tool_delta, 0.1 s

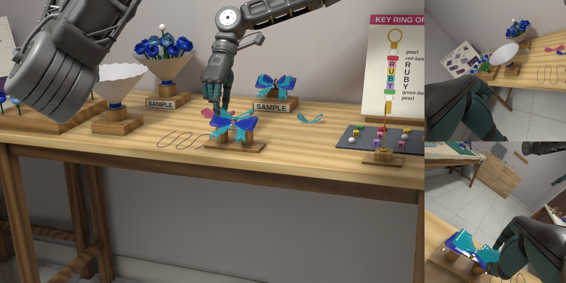R -2 448 1461, -1 100 0, -45 -1 -90, 14, tips 15 28 124, 16 69 125, 6 44 64, -10 42 57. L -275 284 1247, 0 100 0, 38 0 -93, 96, tips 15 12 123, 21 -106 124, 4 -106 125, -13 -107 122. Base. Camera 1348, -2 34 94, 100 6 0

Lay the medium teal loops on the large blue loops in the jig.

R500500507500500500486t500507499i500494498m500500501r500500500 L500500500t500500500
